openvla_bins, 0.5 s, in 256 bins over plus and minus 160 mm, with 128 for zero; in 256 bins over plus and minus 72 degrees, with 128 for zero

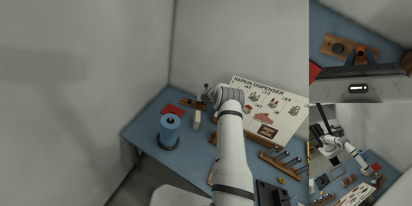R 367 -13 1111, 1 20 98, 100 -1 -1, 31. Base. Camera 829, 0 -70 -71

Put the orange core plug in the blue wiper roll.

128 89 89 128 128 128 55 128 128 128
